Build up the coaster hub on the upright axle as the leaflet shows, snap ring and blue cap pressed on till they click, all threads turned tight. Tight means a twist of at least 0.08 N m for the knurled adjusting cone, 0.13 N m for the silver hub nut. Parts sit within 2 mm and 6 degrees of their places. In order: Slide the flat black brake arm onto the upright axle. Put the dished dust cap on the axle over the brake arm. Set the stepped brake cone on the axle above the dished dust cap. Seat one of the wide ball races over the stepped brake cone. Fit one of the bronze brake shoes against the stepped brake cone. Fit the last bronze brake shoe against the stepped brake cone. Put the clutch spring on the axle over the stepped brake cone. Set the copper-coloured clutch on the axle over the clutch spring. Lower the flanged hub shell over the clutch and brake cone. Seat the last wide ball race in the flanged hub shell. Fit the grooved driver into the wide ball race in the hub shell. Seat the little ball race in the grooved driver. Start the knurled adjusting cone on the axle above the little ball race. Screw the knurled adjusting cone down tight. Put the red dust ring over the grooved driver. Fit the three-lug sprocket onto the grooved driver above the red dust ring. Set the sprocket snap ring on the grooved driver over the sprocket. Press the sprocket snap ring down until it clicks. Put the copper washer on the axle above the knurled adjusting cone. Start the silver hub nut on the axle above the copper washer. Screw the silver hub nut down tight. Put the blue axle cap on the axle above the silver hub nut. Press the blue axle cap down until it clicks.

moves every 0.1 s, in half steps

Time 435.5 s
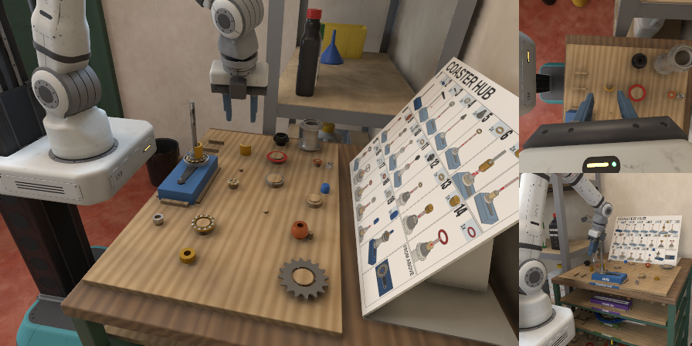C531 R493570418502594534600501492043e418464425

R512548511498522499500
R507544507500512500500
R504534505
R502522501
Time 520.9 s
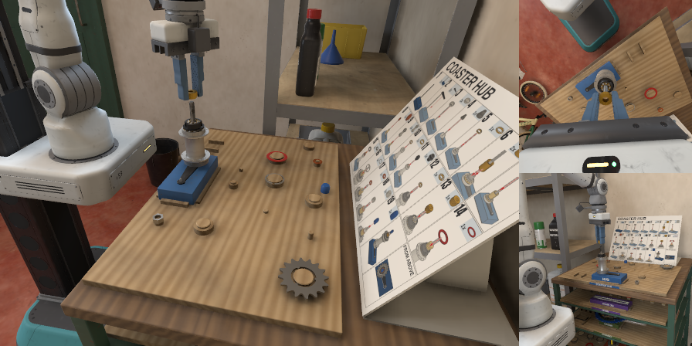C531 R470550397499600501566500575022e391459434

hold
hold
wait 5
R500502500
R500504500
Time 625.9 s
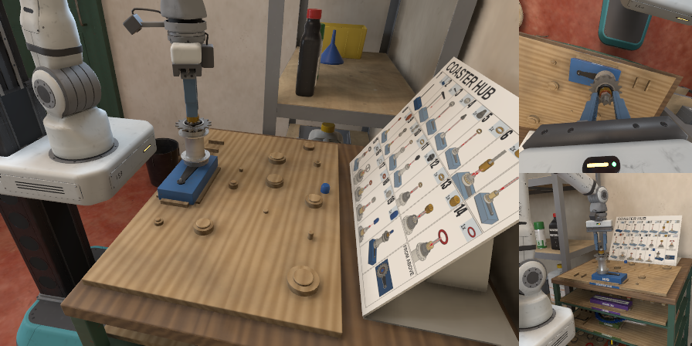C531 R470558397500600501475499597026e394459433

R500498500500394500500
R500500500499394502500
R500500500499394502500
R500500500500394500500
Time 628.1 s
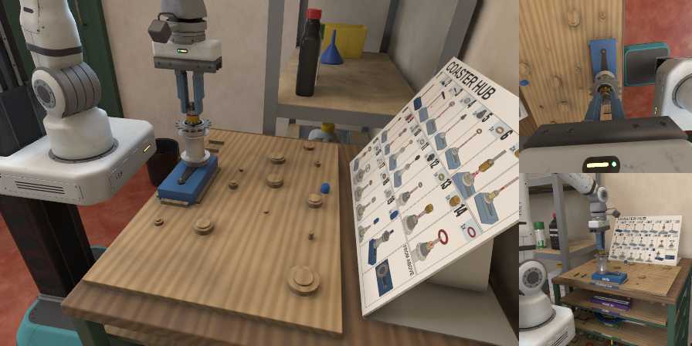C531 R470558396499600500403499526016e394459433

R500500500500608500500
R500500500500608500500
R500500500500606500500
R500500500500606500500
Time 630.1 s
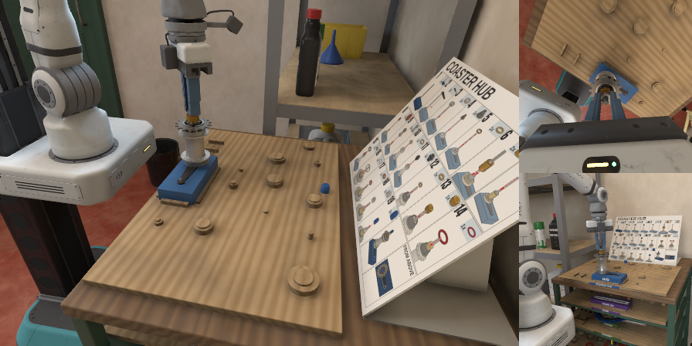C531 R470558397500600500540501409016e394459433

R498502499500608500500
R500502500500582500500
R500502500500540500500
hold
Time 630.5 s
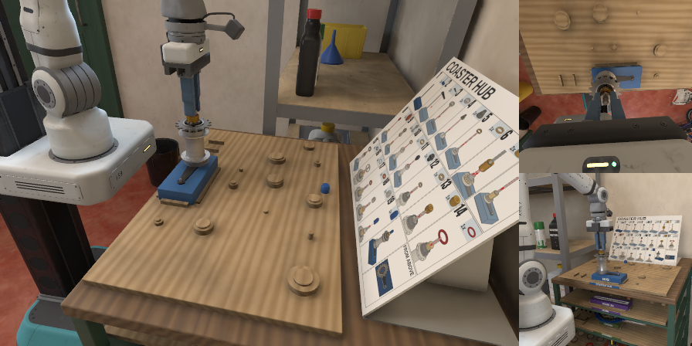C531 R470558397500600501483500401016e394459433

hold
R500502500500498500510
hold
hold
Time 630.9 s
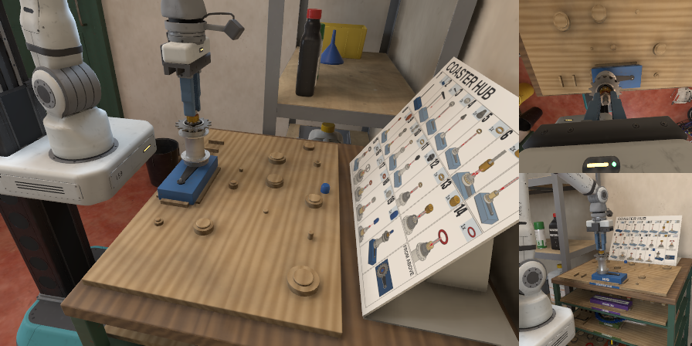C531 R470558397500600501483501401022e394459432

hold
R498498499500492500500
R500498500500456500500
R500500500500416500500
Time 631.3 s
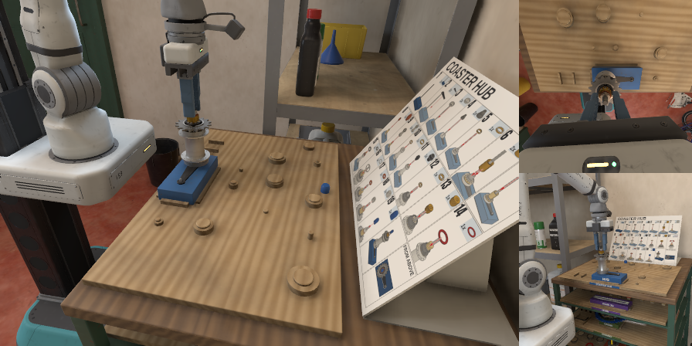C531 R470558396500600501497501400026e394459433

R500500500500396500500
R500500500500394500500
R500500500500394500500
R500500500500394500500
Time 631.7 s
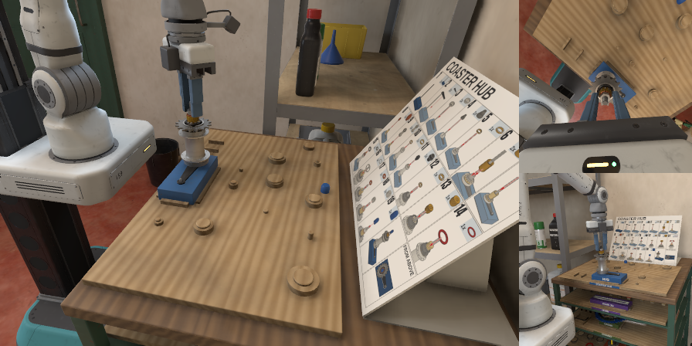C531 R470558397500600500569500428026e394459433

R500500500500392500500
R500500500500392500500
R500500500500394500500
R500500500500394500500
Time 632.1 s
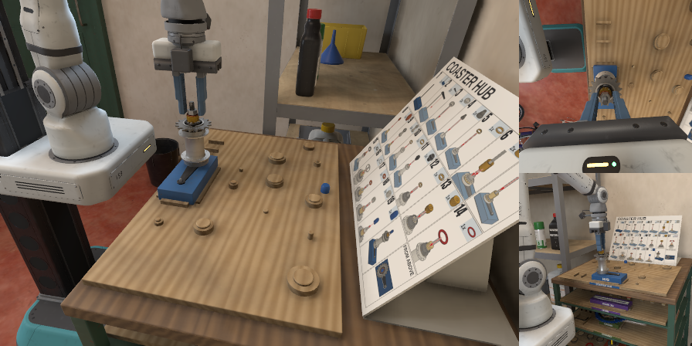C531 R470558397500600500600500500026e394459433

R500500500500394500500
R500500500500394500500
R500498500500394500500
R500498500500394500500
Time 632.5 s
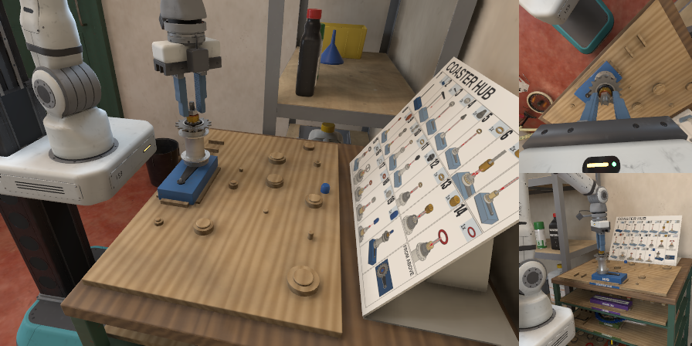C531 R470558397500600501570499572026e394459433

R500500500499392502500
R500500500499392502500
R500500500500394500500
R497500500500394500500
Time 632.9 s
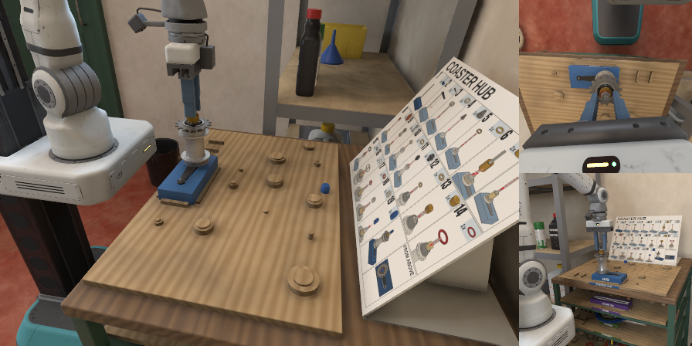C531 R470558397500600501496499600026e394459433

R497500500500394500500
R500500500500394500500
R501500498500394500500
R500500500499392502500
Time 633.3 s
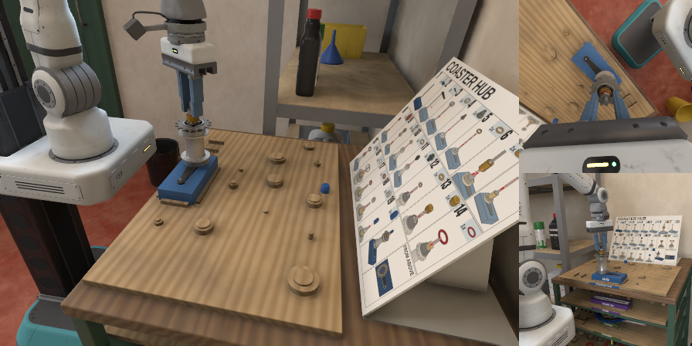C531 R470558396500600501425499567026e394459433

R500500500499392502500
R500500500500394500500
R500500500500394500500
R500498500500400500500
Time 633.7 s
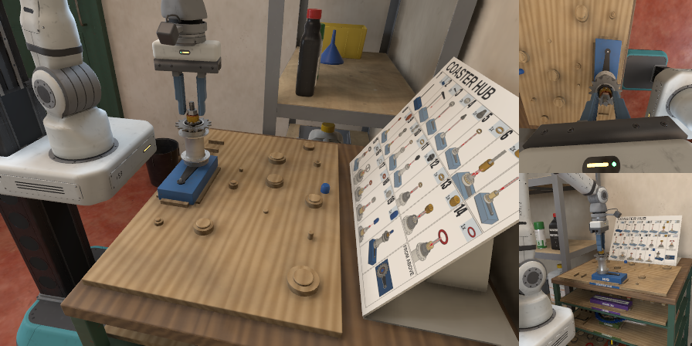C531 R470558396499600500400499492026e394459433

R500498500500438500500
R500500500500478500500
hold
R500500500500500500484
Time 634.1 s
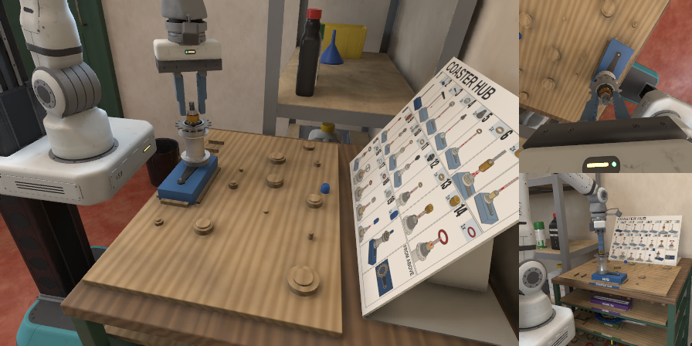C531 R470558397499600500406499465026e394459433

hold
hold
hold
R500500500500508500500
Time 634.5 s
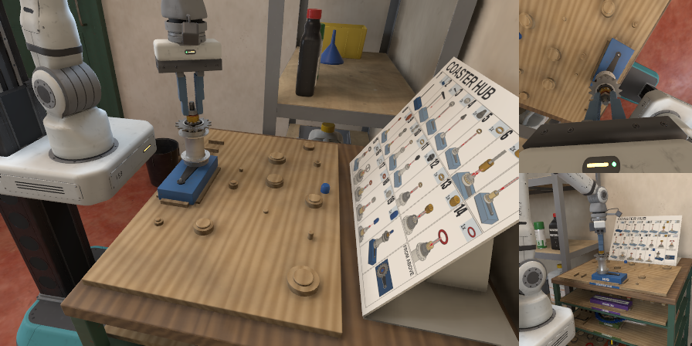C531 R470558397499600500406500465016e394459433

R500500500500546500493
R500500500500586500500
R500500500500604500500
R500500500500606500500
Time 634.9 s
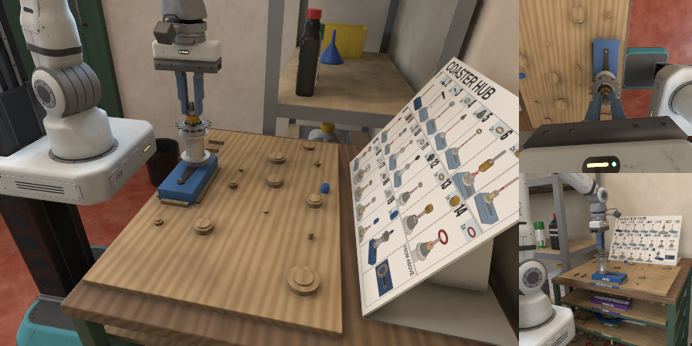C531 R470558397499600500402499517016e394459432

R500500500500606500500
R500500500500606500500
R500500500500608500500
R500500500500608500500
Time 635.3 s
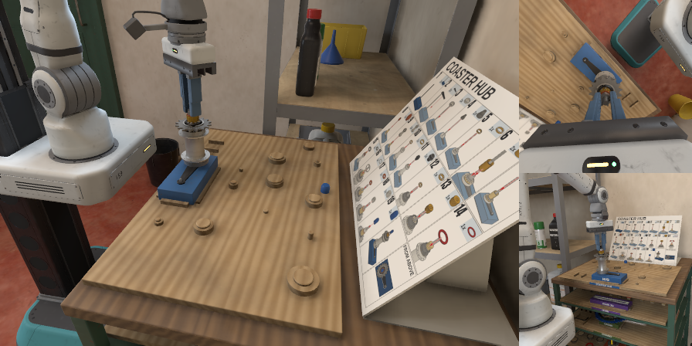C531 R470558397499600501444499583016e394459432

R500500500500606500500
R500500500500606500500
R500500500500608500500
R500500500498608499500
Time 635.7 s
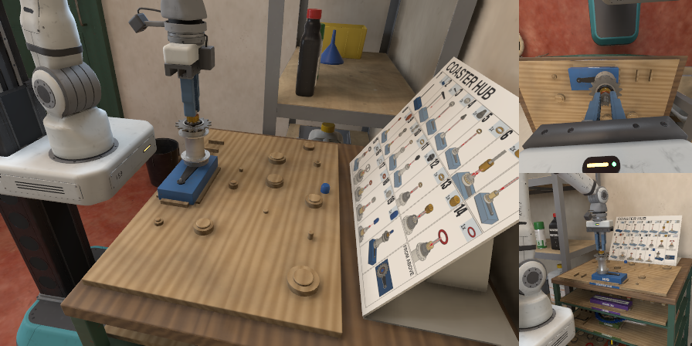C531 R470558397499600501522499598016e394459432

R500500500498606499500
R500500500500606500500
R501500498500606500500
R501500498500608500500
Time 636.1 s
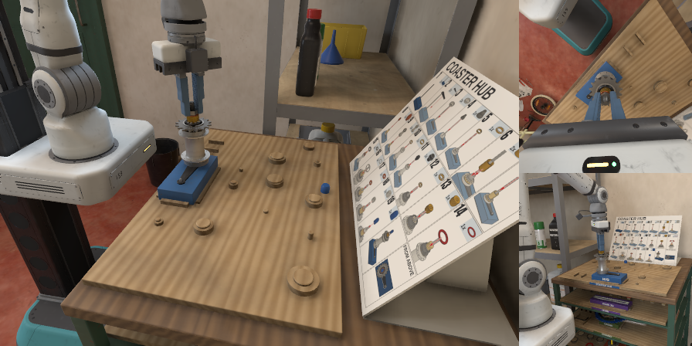C531 R470558397500600501585500552016e394459433

R501500498500608500500
R501500498500606500500
R501500498498606499500
R501500498498608499500
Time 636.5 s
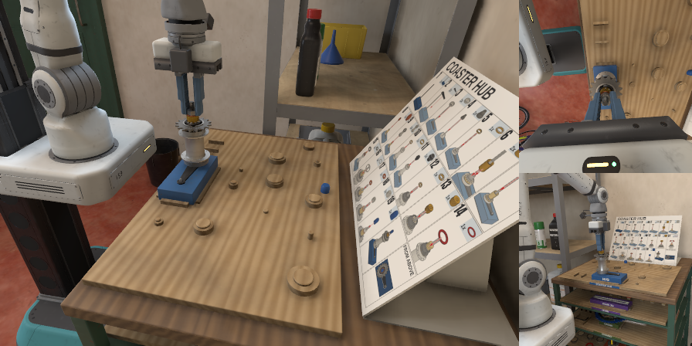C531 R470558397500600501597501474016e394459432

R500500500498608499500
R500500500500600500500
R500500500500562500500
R500500500500522500500
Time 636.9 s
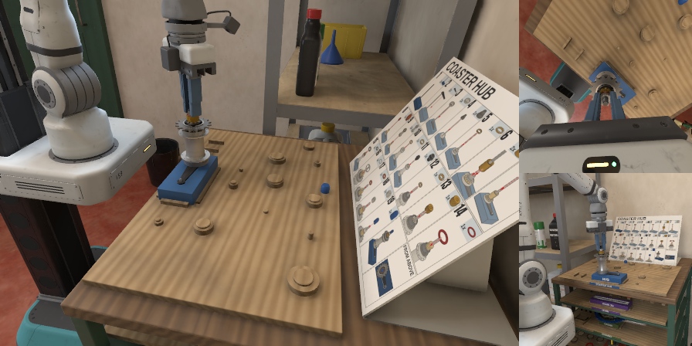C531 R470558397499600500560501420016e394459432

hold
hold
R500500500500526500500
R500500500500546500500
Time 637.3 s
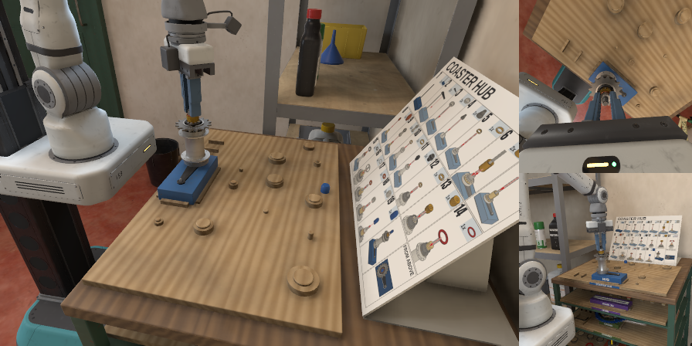C531 R470558397499600500553501415016e394459432

R500500500500532500500
R500500500500512500500
hold
hold
